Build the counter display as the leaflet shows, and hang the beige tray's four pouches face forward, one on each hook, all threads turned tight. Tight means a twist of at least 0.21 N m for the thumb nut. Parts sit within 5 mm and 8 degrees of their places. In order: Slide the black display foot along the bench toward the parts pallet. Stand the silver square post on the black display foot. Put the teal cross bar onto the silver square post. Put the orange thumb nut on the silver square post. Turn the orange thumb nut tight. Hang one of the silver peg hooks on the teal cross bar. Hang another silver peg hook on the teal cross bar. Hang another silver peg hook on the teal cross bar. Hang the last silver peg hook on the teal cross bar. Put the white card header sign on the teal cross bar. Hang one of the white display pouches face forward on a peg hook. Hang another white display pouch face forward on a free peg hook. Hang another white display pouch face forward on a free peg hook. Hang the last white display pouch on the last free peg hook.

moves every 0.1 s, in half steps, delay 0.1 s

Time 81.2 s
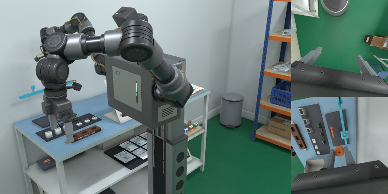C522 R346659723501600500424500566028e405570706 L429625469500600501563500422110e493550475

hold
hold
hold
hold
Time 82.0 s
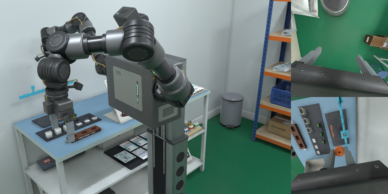C522 R347659723500600500424500566028e405570706 L430625469500600501563500422110e493550475

R493512496500502500500
R487526495
R479538486500502500500
R474540481
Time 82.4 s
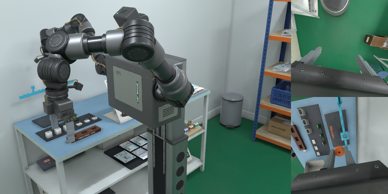C522 R344664722501600500425500566028e402573707 L430625469500600501563500422110e493550475

R475534477
R480524480
R491510487
R497502495500502502500
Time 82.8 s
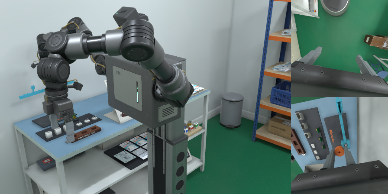C522 R340669718501600500425500566028e398577706 L430625469500600501563500422110e493550475

hold
hold
hold
hold
hold
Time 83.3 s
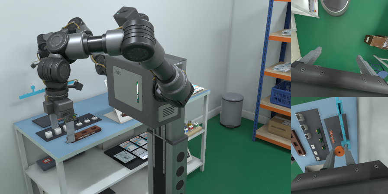C522 R340669718500600500426500567028e399577706 L430625469500600501563500422110e493550475

hold
R499500504
R494502507
R492502508
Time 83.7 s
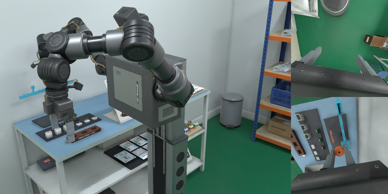C522 R340669719500600500426500567028e398577706 L430625469500600501563500422110e493550475

R492504508
R492502508
R492502506
R492502508
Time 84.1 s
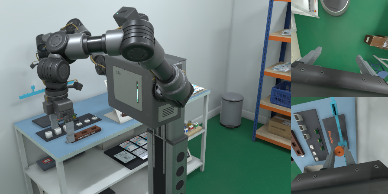C522 R338670720500600500426500567028e396579705 L430625469500600501563500422110e493550475

R492502508
R492502508
R492502506
R495502505
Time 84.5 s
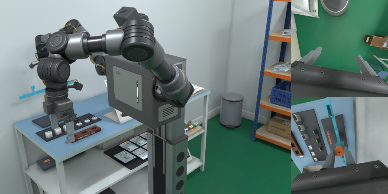C522 R336670722500600500426500567028e394580704 L430625469500600501563500422110e493550475

R500502502
R502504500
R502508499
R500510500
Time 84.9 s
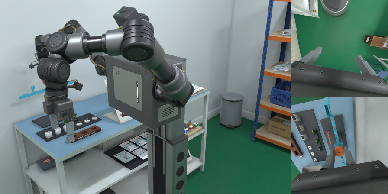C522 R336671722500600500426500567028e394580705 L430625469500600501563500422110e493550475

R500510500
R500510500
R500510500
R500510500
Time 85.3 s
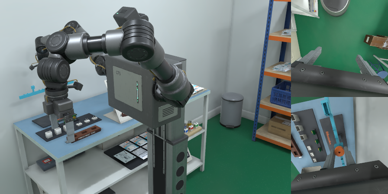C522 R336674722500600500426500567028e394582705 L430625469500600501563500422110e493550475

R500508500
R500500500
hold
hold
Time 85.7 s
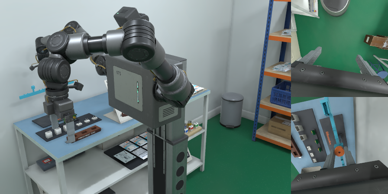C522 R336674722500600500426500567028e394582705 L430625469500600501563500422110e493550475

hold
hold
hold
hold
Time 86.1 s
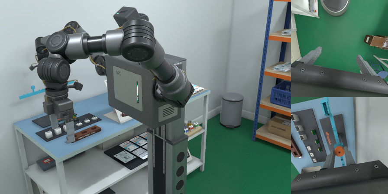C522 R336674722500600500426500567028e394582705 L430625469500600501563500422110e493550475

R500500500500546500500
R500500500500592500500
R500500500500618500500
R500500500500620500500
